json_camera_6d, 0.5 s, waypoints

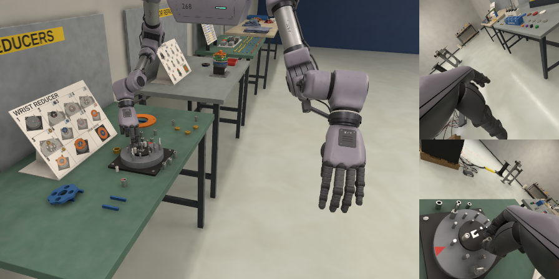R -317 1 1287, -3 89 46, 34 44 -83, 3, tips 15 37 124, 21 55 125, 5 55 126, -12 42 56, -28 40 51. L 254 105 663, -3 89 46, 26 -44 86, 96, tips 15 12 123, 26 -105 124, 5 -106 125, -16 -106 122, -40 -102 103. Base. Camera 692, 3 -89 -46
{"right": {"position": [-0.317, 0.001, 1.287], "rotation": [0.940, -0.131, 0.316, 0.340, 0.439, -0.832], "gripper": 0.003, "thumb": [0.015, 0.037, 0.124], "index": [0.021, 0.055, 0.125], "middle": [0.005, 0.055, 0.126], "ring": [-0.012, 0.042, 0.056], "little": [-0.028, 0.040, 0.051]}, "left": {"position": [0.254, 0.105, 0.663], "rotation": [-0.966, -0.141, 0.218, 0.259, -0.438, 0.861], "gripper": 0.096, "thumb": [0.015, 0.012, 0.123], "index": [0.026, -0.105, 0.124], "middle": [0.005, -0.106, 0.125], "ring": [-0.016, -0.106, 0.122], "little": [-0.040, -0.102, 0.103]}, "base": [0.000, 0.000, 0.000]}

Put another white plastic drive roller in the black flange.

{"right": {"position": [-0.317, 0.004, 1.289], "rotation": [0.939, -0.121, 0.320, 0.341, 0.413, -0.844], "gripper": 0.000, "thumb": [0.016, 0.046, 0.122], "index": [0.021, 0.051, 0.124], "middle": [0.005, 0.051, 0.124], "ring": [-0.012, 0.042, 0.056], "little": [-0.027, 0.039, 0.052]}, "left": {"position": [0.254, 0.105, 0.663], "rotation": [-0.966, -0.141, 0.218, 0.259, -0.439, 0.861], "gripper": 0.096, "thumb": [0.015, 0.012, 0.123], "index": [0.026, -0.105, 0.124], "middle": [0.005, -0.106, 0.125], "ring": [-0.016, -0.106, 0.122], "little": [-0.040, -0.102, 0.103]}, "base": [0.000, 0.000, 0.000]}
